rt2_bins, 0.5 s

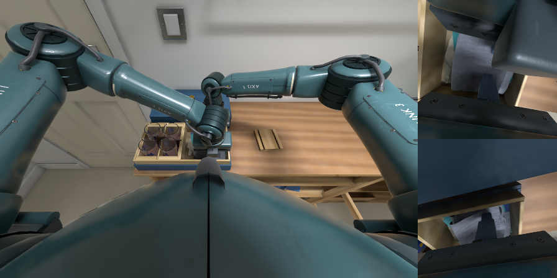R 428 -15 32, -21 0 -98, 0 -100 0, 0. L 362 -10 37, 21 0 -98, 0 -100 0, 0. Base. Head 0 54. Camera 102 0 474, 59 0 -81, 0 -100 0

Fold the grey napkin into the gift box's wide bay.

0 128 128 134 128 128 128 255 128 128 135 128 128 128 255 128 128 128 128 128
